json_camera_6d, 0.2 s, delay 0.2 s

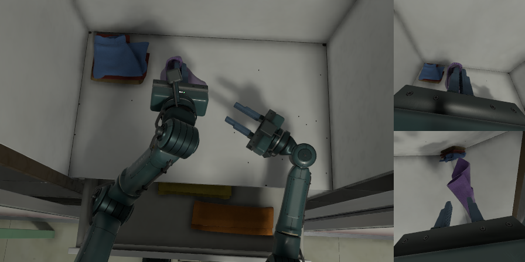R 99 -46 1010, -84 -53 10, -54 81 -24, 36. L -37 -135 832, -2 -71 70, 99 10 12, 4. Base. Camera 1916, 1 -27 -96
{"right": {"position": [0.099, -0.046, 1.010], "rotation": [-0.045, 0.259, 0.965, -0.538, 0.807, -0.242], "gripper": 0.036}, "left": {"position": [-0.037, -0.135, 0.832], "rotation": [0.159, -0.694, -0.702, 0.987, 0.101, 0.124], "gripper": 0.004}, "base": [0.000, 0.000, 0.000]}

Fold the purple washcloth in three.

{"right": {"position": [0.099, -0.046, 1.010], "rotation": [-0.045, 0.259, 0.965, -0.538, 0.807, -0.242], "gripper": 0.036}, "left": {"position": [-0.037, -0.135, 0.832], "rotation": [0.428, -0.644, -0.634, 0.904, 0.284, 0.321], "gripper": 0.002}, "base": [0.000, 0.000, 0.000]}
